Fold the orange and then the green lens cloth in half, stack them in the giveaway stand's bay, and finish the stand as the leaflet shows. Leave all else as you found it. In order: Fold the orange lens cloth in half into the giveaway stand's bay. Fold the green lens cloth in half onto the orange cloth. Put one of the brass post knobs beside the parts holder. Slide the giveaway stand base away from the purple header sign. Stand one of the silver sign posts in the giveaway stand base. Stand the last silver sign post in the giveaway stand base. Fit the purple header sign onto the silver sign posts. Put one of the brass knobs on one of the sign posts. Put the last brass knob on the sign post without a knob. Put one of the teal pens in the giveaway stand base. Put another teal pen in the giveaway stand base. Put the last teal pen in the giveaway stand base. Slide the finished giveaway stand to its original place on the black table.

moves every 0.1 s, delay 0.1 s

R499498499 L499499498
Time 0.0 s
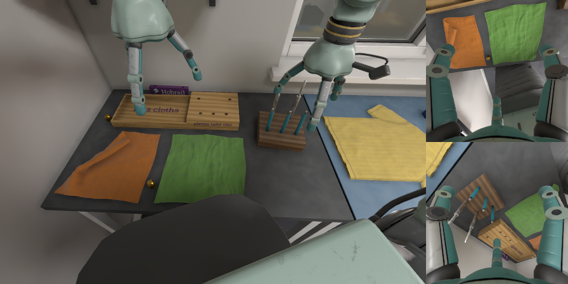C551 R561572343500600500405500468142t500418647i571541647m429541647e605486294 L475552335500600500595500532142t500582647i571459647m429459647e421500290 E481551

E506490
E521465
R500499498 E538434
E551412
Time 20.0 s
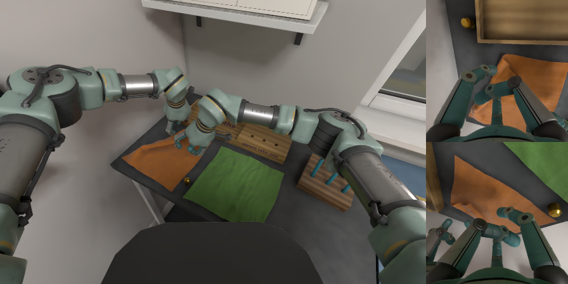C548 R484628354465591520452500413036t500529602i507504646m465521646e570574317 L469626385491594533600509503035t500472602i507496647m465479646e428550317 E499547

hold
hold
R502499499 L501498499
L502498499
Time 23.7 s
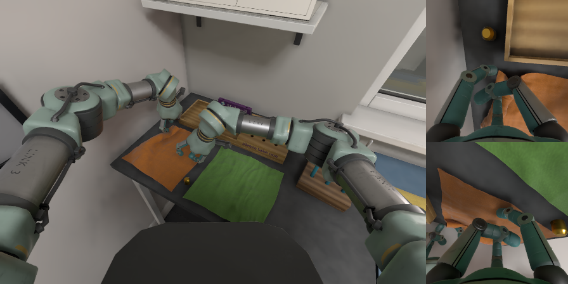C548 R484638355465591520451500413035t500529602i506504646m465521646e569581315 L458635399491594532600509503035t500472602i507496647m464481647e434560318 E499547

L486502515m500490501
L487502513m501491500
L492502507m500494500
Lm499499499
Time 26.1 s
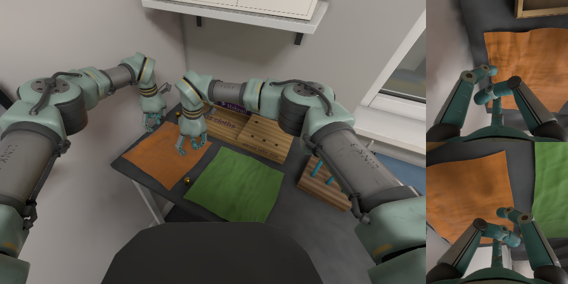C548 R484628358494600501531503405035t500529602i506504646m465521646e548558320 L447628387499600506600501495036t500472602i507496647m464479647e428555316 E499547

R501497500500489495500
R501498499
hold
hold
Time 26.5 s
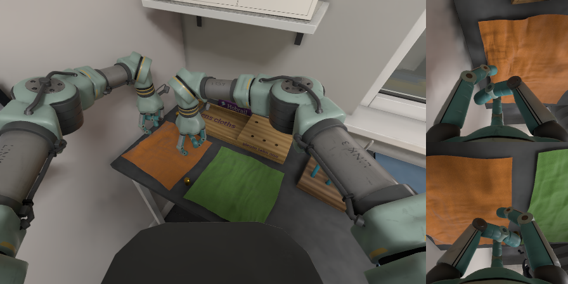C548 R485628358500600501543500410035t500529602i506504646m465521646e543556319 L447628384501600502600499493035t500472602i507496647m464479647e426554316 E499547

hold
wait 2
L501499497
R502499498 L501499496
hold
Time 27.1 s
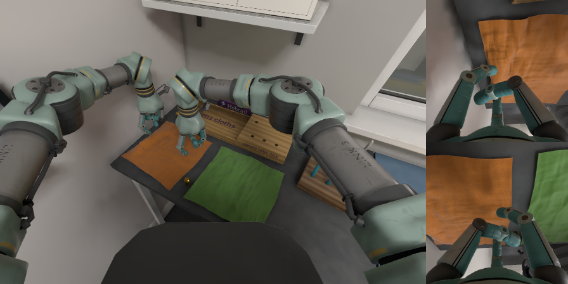C548 R484628358501600501543500410035t500529602i506504646m465521646e542556319 L446628384501600501600499493036t500472602i507496647m464479647e426554316 E499547

L501498497
hold
hold
hold
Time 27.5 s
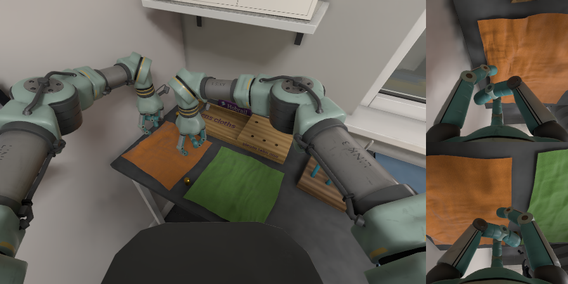C548 R485628358501600501543500410035t500529602i506504646m465521646e543556319 L446628384501600501600499493036t500472602i507496647m464479647e426554316 E499547

Lm495497500
Lm480488500
hold
Lm484491499
Lm489494499
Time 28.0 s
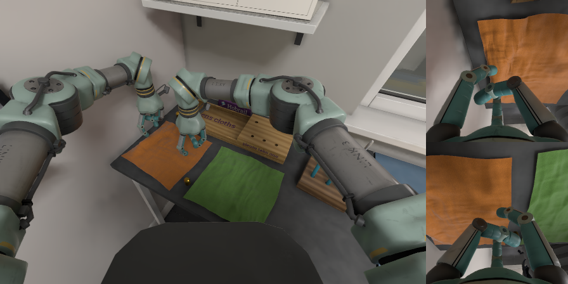C548 R485628358501600501543500410035t500529602i506504646m465521646e543556319 L446628384501600501600499493047t500472602i507496647m450471647e426554316 E499547

Lm491495500
Lm493496500
Lm495497500
hold
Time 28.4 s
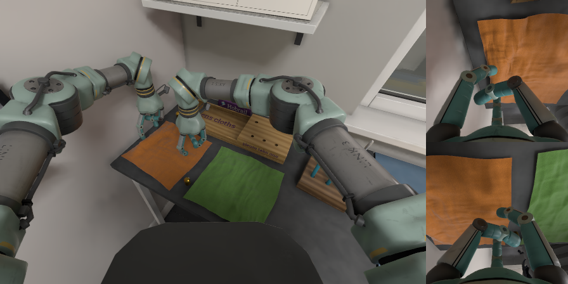C548 R485628358501600501543500410035t500529602i506504646m465521646e543556319 L447628384501600501600499493056t500472602i507496647m438464647e426554316 E499547

hold
hold
Rm490506500
Rm480511500
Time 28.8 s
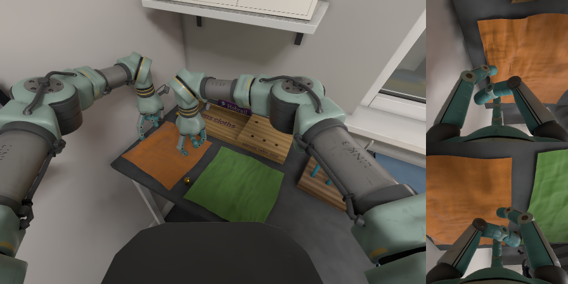C548 R485628358501600501543500410035t500529602i506504646m465521646e543556319 L447628384501600501600499493058t500472602i507496647m435462647e426554316 E499547

hold
Rm486508500
Rm490506500
Rm492505500
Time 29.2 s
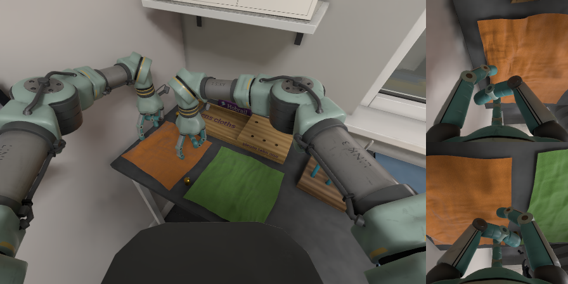C548 R485628358501600501543500410050t500529602i506504646m446531647e543556319 L447628384501600501600499493058t500472602i507496647m435462647e426554316 E499547

Rm492504500
hold
hold
hold
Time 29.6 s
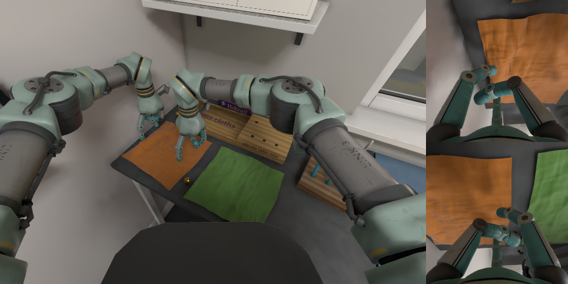C548 R485628358501600501543500410057t500529602i506504646m435537647e543556319 L447628384501600501600499493058t500472602i507496647m435462647e426554316 E499547

hold
hold
R501504498500499500500 L502504497
R502510498 L502510496500499501500
R502518498501498500500 L503518496
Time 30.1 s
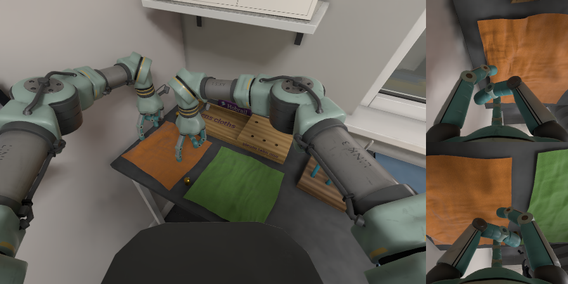C548 R485628358500600501543500410058t500529602i506504646m435537647e543556319 L447628384501600501600499493058t500472602i507496647m435462647e426554316 E499547

R502522498 L502521496
R502521498 L502520496500499500500
R501517498 L501516497
R501511498 L501510498
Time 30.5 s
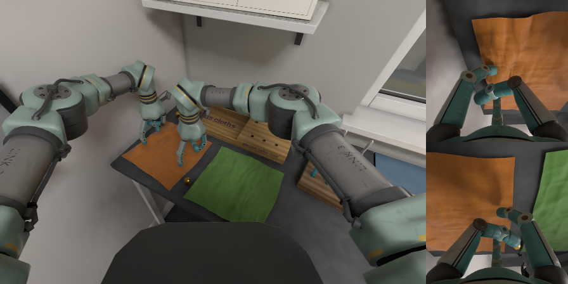C548 R485635358501600501545501411058t500529602i506504646m435537647e542560319 L447635383500600501600500494058t500472602i507496647m435462647e427559316 E499547

R501507499 L501506498
L501503497
hold
Rm501500500
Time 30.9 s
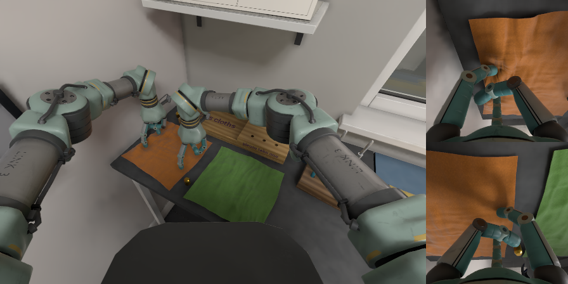C548 R485638358500600501545501411058t500529602i506504646m435537647e542562319 L447638383500600501600500495058t500472602i507496647m435462647e428561316 E499547

hold
hold
hold
R501499498 L501499497
R501498498 L501498497
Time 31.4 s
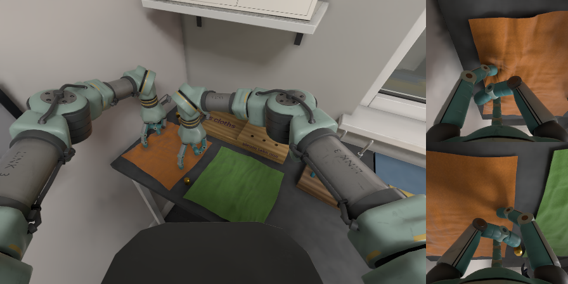C548 R485638358500600501545501411058t500529602i506504646m435537646e542562319 L447638383500600501600500495058t500472602i507496646m435462647e428561316 E499547

hold
hold
hold
hold
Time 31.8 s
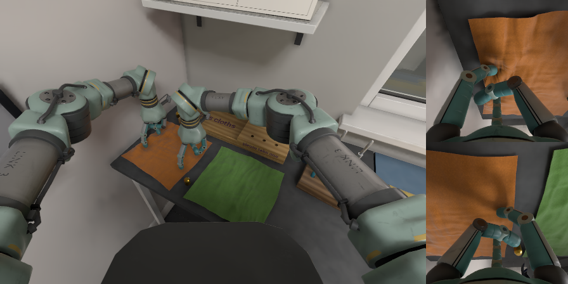C548 R485638358500600501545501411058t500529602i506504646m435537647e542562319 L447638383500600501600500495058t500472602i507496647m435462647e428561316 E499547

hold
Li497502497m511507501
Lm521512503
Lm521512503
Lm519511502
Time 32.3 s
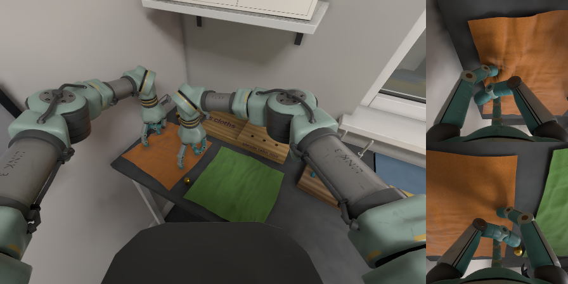C548 R485638358501600501545501411058t500529602i506504646m435537647e542562319 L447638383500600501600500495052t500472602i505497645m440466647e428560316 E499547

Lm518511502
Lm518510501
Lm517510501
Lm517510500
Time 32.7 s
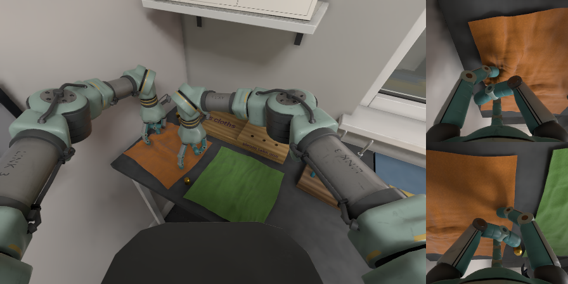C548 R485638358501600502545501411058t500529602i506504646m435537647e542562319 L447637383500600500600500495043t500472602i504498644m451472650e428560317 E499547

L502501500m517510500
Lm517510500
L502501500m517510499
Lm517510499
